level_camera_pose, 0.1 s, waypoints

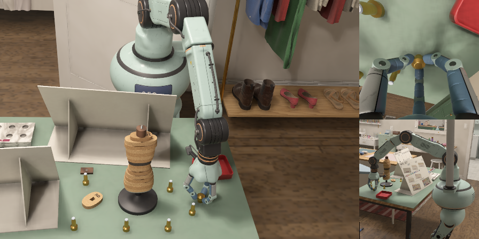R 157 965 948, 1 100 0, 100 -1 5, 19, tips 0 -19 146, 15 8 146, -14 9 146. Base. Camera 991, 5 58 81, 100 -9 0
R539741487501600500600499505019t500500500i500500500m500500500 B500500500

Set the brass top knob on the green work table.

R539742487500600499600500506006t500519490i479487486m520486487 B501500500
